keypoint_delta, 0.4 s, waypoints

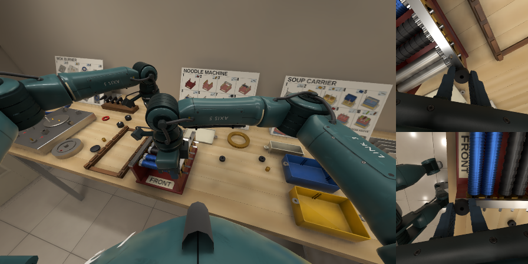R -69 356 221, 0 100 0, 2 0 100, 24. L -175 354 446, -1 100 0, -52 0 85, 25. Base. Head 0 42. Camera 493, 0 67 74, 100 0 0

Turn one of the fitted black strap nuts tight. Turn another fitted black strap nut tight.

R500501500499500525501500476 L502501501518500482486500520 B500500500
